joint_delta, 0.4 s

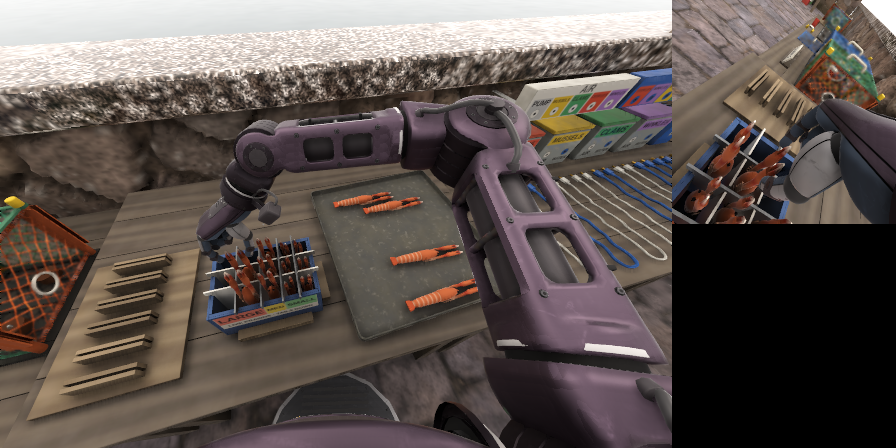R joints 102 8 -94 100 116 -51 -16, 345 172 183, -10 -2 -100, -23 97 0, 23, tips 13 15 104, 13 64 106, 6 37 54, -9 36 48, -19 35 44. Torso joints 636. Base. Head -1 50. Camera 128 -3 521, 64 -2 -77, -3 -100 0

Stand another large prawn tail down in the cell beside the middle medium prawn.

R504502505500504495501505t500497500i500502500m500499506r500498504l500498503 B500500500
